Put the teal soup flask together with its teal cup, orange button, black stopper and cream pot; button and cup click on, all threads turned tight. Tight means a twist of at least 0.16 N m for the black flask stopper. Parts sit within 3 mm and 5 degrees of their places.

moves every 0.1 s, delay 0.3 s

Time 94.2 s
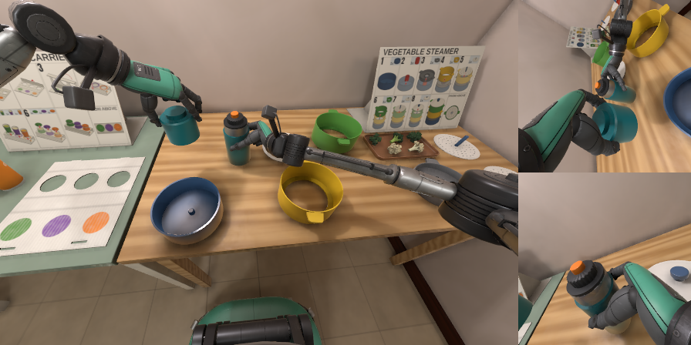C552 R486589357414547521524500597078t515499625i524594628m506588626r490543556l478542551e594562280 L452560340489594531406500466075t515496625i523404627m506408625r490457556l478458551e385545258 E495539

L545494521501509500500
L545499521501509500500
L540501519501508500500
L532501515502507500500
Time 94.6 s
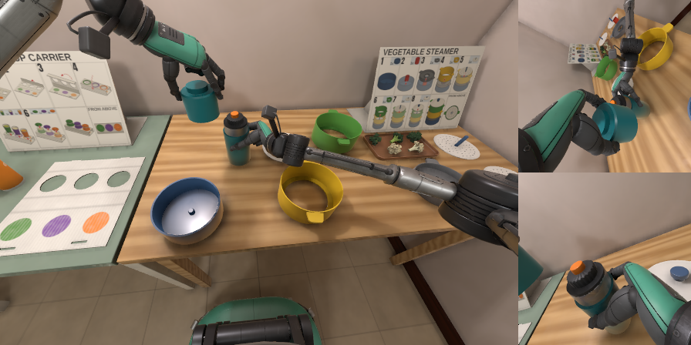C552 R486589357414547521524500597078t515499625i524594628m506589626r490543556l478542551e594562280 L468550347493595532402500480075t515496625i523404627m506408625r490457556l478458551e397540272 E495539

L520500509502504499500
L508500504
L501500501
L500500500500501500500
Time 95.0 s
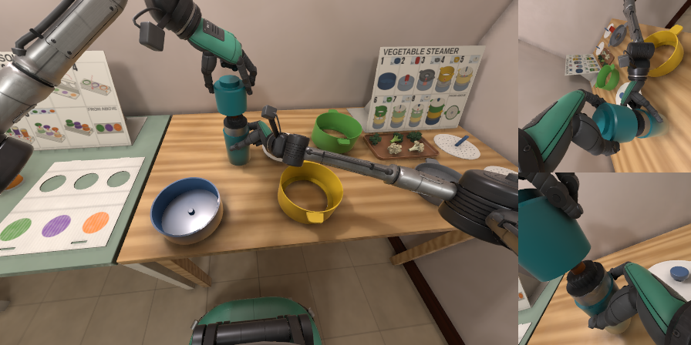C552 R485589357414547521524500597078t515499625i524594628m506588626r490543556l478542551e594562280 L484550355497594533400499492075t515496625i523404627m506408625r490457556l478458551e411539282 E495539

hold
L500499500500500500500
hold
L500499499
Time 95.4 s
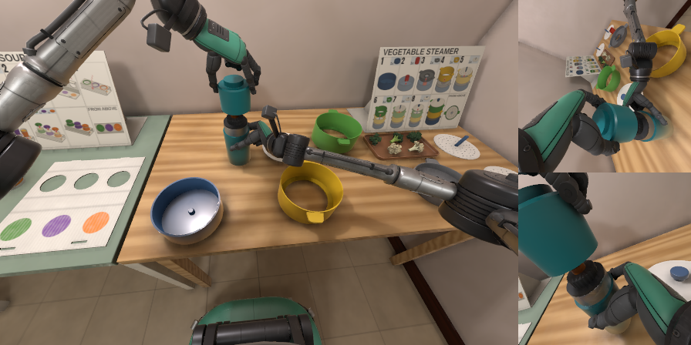C552 R486589357414547521524500597078t515499625i524594628m506589626r490543556l478542551e594562280 L485550356498594534400500493075t515496625i523404627m506408625r490457556l478458551e414539283 E495539

hold
hold
L497509499
L494519498
L495523498e491510494
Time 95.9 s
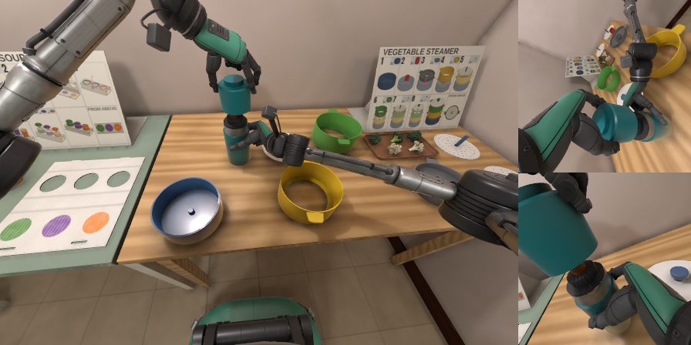C552 R486589357414547521524500597078t515499625i524594628m506589626r490543556l478542551e594562280 L485550355498594534400500493075t515496625i523404627m506408625r490457556l478458551e414539283 E495539

L499523499e494508495
L500523500
L500522500
L500517499
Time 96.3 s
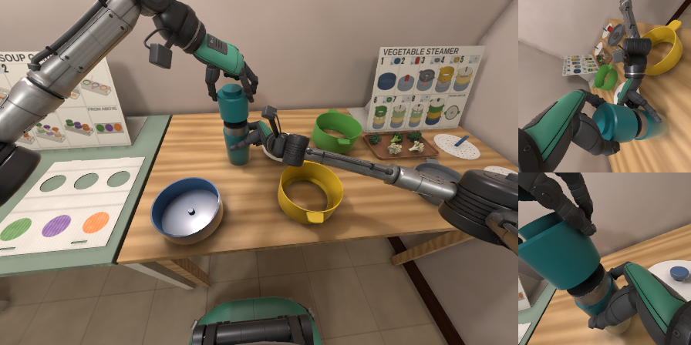C552 R486589357414547521524500597078t515499625i524594628m506589626r490543556l478542551e594562280 L484557355498594534400500493075t515496625i523404627m506408625r490457556l478458551e411542281 E495539

L500511499
hold
L500501500
Lt499481499i500504501
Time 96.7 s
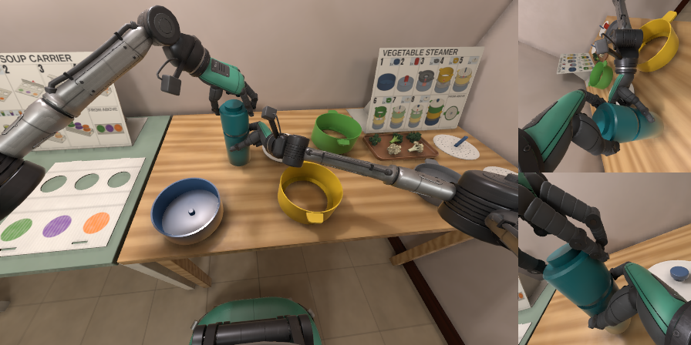C552 R485589357414547521524500597078t515499625i524594628m506589626r490543556l478542551e594562280 L484566355498594534400500493075t515496625i523404627m506408625r490457556l478458551e410547280 E495539

hold
Lt499476498i500507501m500516498
L500501500t501462494i499515502m500523496r500500501l501501501
L500503500t501457492i499517502m500525496
L500505500t502457491m500527495r500499500
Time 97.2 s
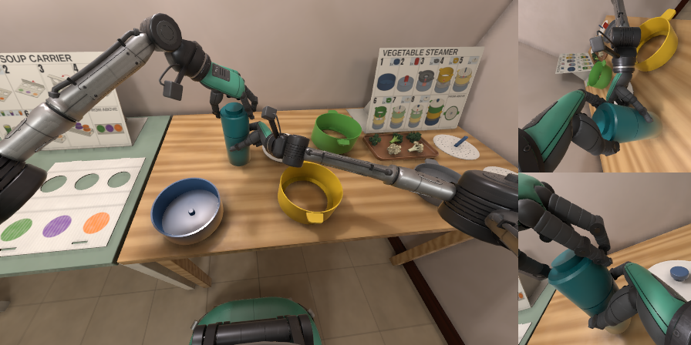C552 R486589357414547521524500597078t515499625i524594628m506589626r490543556l478542551e594562280 L484568355498594534400500493075t515496625i524403627m506408625r490457556l478458551e409548280 E495539

L500506500
L499508500t503457491i498515501l500499499
L499510500
L499512501
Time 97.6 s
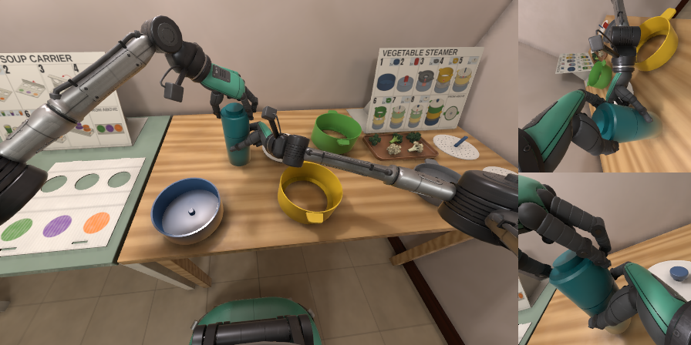C552 R486589357414547521524500597078t515499625i524594628m506589626r490543556l478542551e594562280 L484568355498594534400500493073t514494625i524406627m506408625r490457556l478459551e409548280 E495539

L499514501
L499515501
L499516501t505456491i499515501m500524496
hold
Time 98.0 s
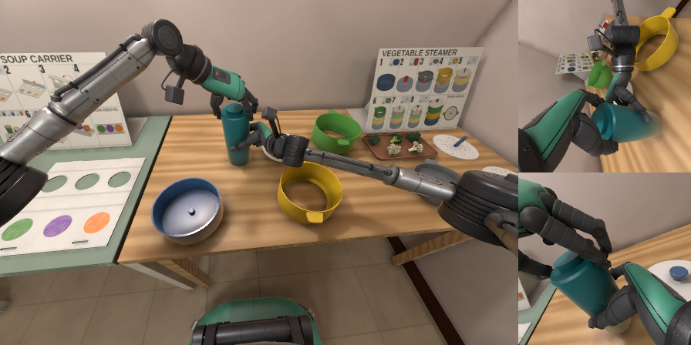C552 R486589357414547521524500597078t515499625i523595628m506589626r490543556l478542551e594562281 L484569355498594535400501493072t513495624i523407627m506408625r490457556l478458551e409549280 E495539

L498516502498500501500
hold
L499516502
L499515502
L499511502
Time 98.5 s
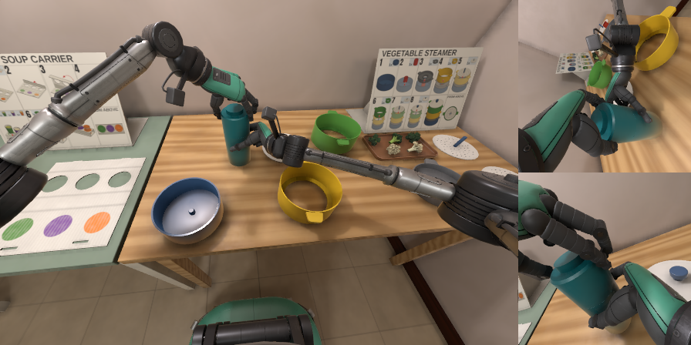C552 R486589358414547521524500597078t515500625i523595627m506589626r490543556l478542551e594562281 L484569355498594535400501492072t512494624i523407627m506407625r490457556l478458551e409549280 E495539

L499506502
L499501502
L499497502
L499497501
L500497500
hold
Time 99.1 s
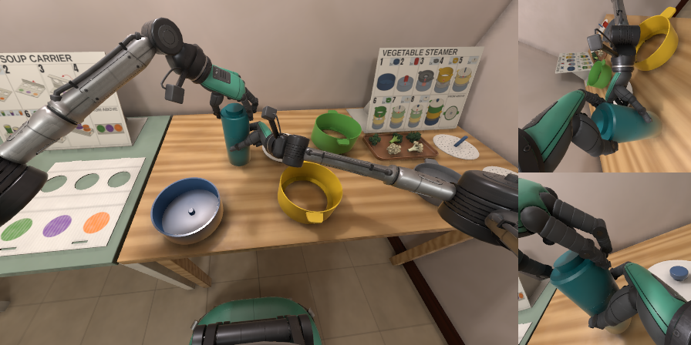C552 R485589357414547521524500597078t515499625i523595627m506589626r490543556l478542551e594562280 L484569355497594534400500492072t513494624i524407627m506407625r490457556l478458551e409548280 E495539

Lt502456491
Rt501512501i499499500m500492499 Lt501466495i499512501m500519498
R501500499t500504501i499500500m500497500 L500499499t500488500i500504501m500506500
Rt500499500i500501500m500501500 Lt500501500i500499500m500499500
Rt500499500m500502500 L500500499t500501500i500499500m500499500
Rt500499500i501502500m500502500 Lt500501500i499499500m500499500
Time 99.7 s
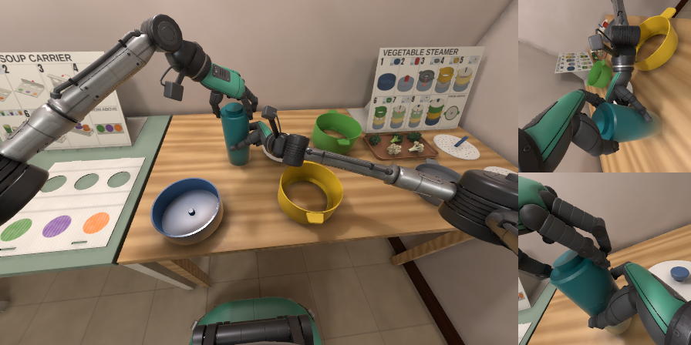C552 R486589357414547521524500597078t515499625i524595627m506589626r490543556l478542551e594562280 L484568355497594534400500493073t514495625i524407627m506407625r490457556l478458551e410548280 E495539

R501499500t500498500m500502500 Lt500501500i500498500m500498500
R503498499t500495499i500503499m500507500r500499501l500499501 L500499500t500505499i500496499m500495500r500501501l500501501
R511494497t500493498i500506498m500513500r500499502 L500489500t500514499i499493498m500490500r500500503l501503503
R521488495i500508498m500513500r500498506l501498505 L499478498t501515498i499492497m500490500r500501505l500501504
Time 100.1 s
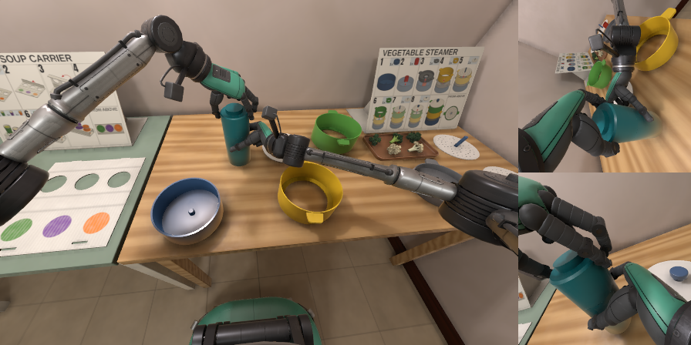C552 R486589357414547521524500597082t515496625i524596627m506591626r490543556l478542551e594562280 L484568355498594534400500493078t515498624i524403627m506405625r490457556l478458551e410548280 E495539

R530483493t500496499i500509498r500499504l501499503 L493470491i499492497r500503505l501502504
R535480491i500508498r500499507l501499506 L486469484t500503499i500496498r500502505l500501505e486486495
R536480491t500499500 L480474478i500497499r500501504
R534481492r500499504l500499504 L477482475t500499500l500500503
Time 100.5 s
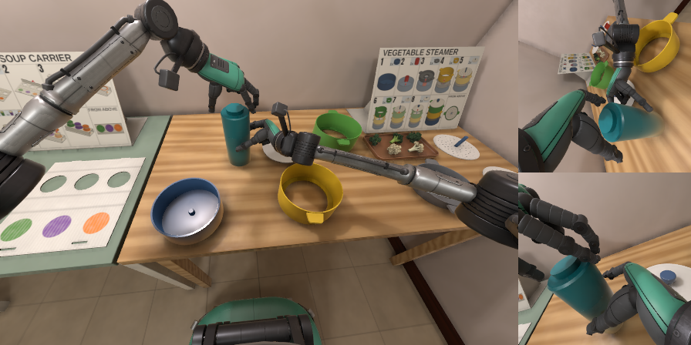C552 R494585355414547521524500597096t515489623i524601626m506605626r490541561l478540555e601558276 L482560354497594534400500493096t515512623i523397625m507394625r490458561l478460555e409545280 E495539

R528484493 L480488478r500500502
R520489495 L486491484r500500502l501500501
R510495498 L493495492
R503499500e502494499
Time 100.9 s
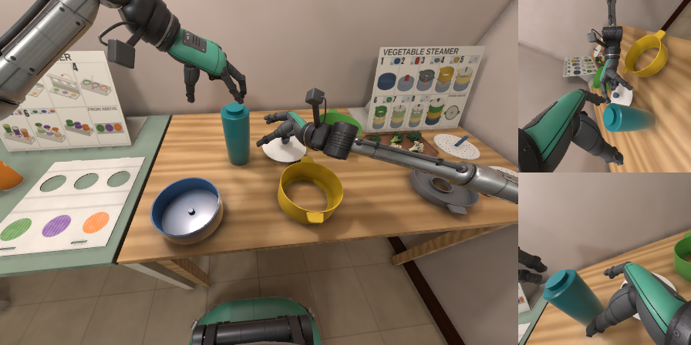C552 R508577352415547522524500597096t515488623i523604625m506606626r490540565l478539559e611552269 L474552345497594534400500492096t515512623i523396625m507394625r490459564l478461559e402542276 E495539

hold
hold
hold
hold
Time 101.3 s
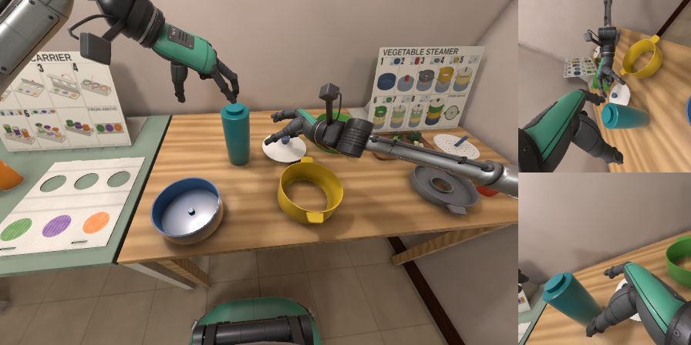C552 R511575351414547521524500597096t515488623i523604625m506606626r490540566l478539559e614548266 L472550342497594534400500493096t515512623i523396625m507394625r490459566l479461559e398542273 E495539

hold
hold
hold
hold
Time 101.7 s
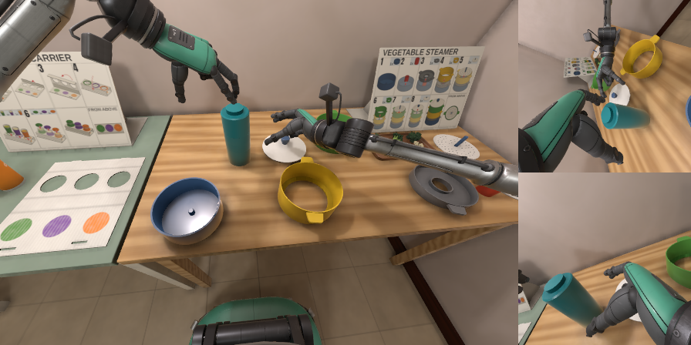C552 R511575351414547521524500597096t515488623i523604625m506606626r490540566l478539559e614548266 L472550342497594534400500493096t515512623i523396625m507394625r490459566l479461559e398542273 E495539

hold
hold
hold
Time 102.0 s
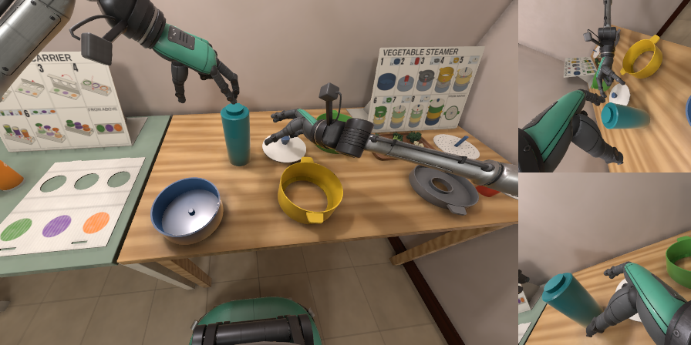C552 R511575351414547521524500597096t515488623i523604625m506606626r490540566l478539559e614548266 L472550342497594534400500493096t515512623i523396625m507394625r490459566l479461559e398542273 E495539

hold
hold
hold
hold
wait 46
done
